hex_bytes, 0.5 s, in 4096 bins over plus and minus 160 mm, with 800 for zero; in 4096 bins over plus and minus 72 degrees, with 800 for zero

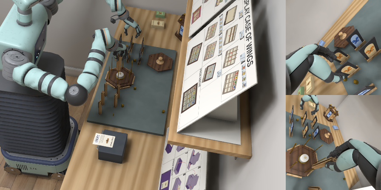R -13 1156 1217, 0 100 0, 85 0 53, 9, tips 13 28 105, 19 45 105, 6 53 106. L 46 1250 1516, 0 100 0, -99 0 16, 44, tips 12 -11 104, 20 -67 105, 5 -68 105. Base. Camera 2199, 7 76 65, 100 -9 0

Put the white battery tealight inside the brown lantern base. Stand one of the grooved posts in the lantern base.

7EC7EB805800800800FFF8008008008008008008008008008157FA7FE800800800746800800800800800800800800800800800800
